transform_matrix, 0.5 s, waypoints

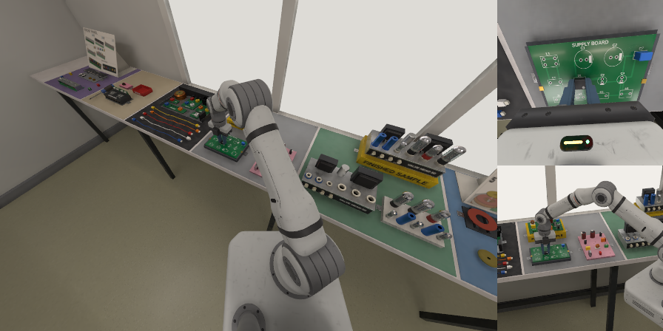R 651 293 39, 0 0 -100, -48 -87 0, 19. Base. Head 0 53. Camera -2 150 682, 60 0 -80, 0 -100 0
matrix: 0.875 -0.484 0.005 0.651 -0.484 -0.875 0.003 0.293 0.003 -0.005 -1.000 0.039; gripper: 0.019
base: 0.000 0.000 0.000
head: 0.000 0.924

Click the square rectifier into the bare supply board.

matrix: 0.875 -0.484 0.005 0.651 -0.484 -0.875 -0.006 0.293 0.007 0.003 -1.000 0.041; gripper: 0.034
